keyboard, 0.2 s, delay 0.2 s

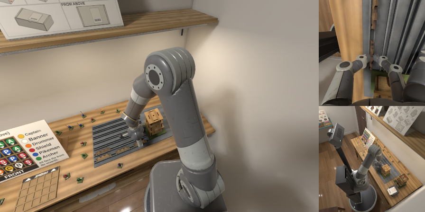R -141 776 322, 5 99 -11, -39 12 91, 2, tips 0 -14 176, 30 125 157, 0 11 179, -30 125 157. Base. Camera 1646, 0 77 64, 100 0 0

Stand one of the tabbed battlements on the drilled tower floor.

> d1 r29 x2 thumb 0 2 -1 index 0 -5 3 middle 0 -3 -2 ring 0 -5 3
